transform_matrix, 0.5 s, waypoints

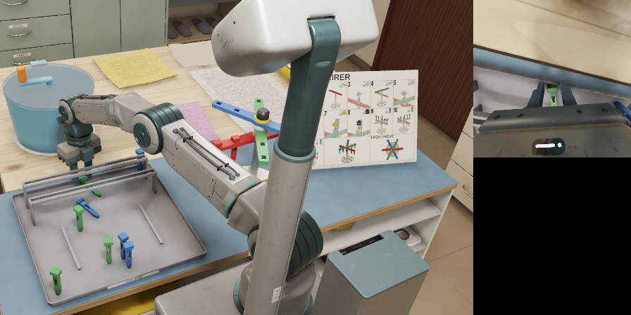R 739 181 848, -3 0 -100, 28 -96 -1, 32. Base. Camera -497 534 1901, 65 -46 -60, -51 -85 10
matrix: 0.958 0.284 -0.031 0.739 0.284 -0.959 0.000 0.181 -0.030 -0.008 -1.000 0.848; gripper: 0.032
base: 0.000 0.000 0.000

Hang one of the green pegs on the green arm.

matrix: 0.958 0.284 -0.038 0.739 0.284 -0.959 -0.004 0.181 -0.038 -0.007 -0.999 0.847; gripper: 0.000
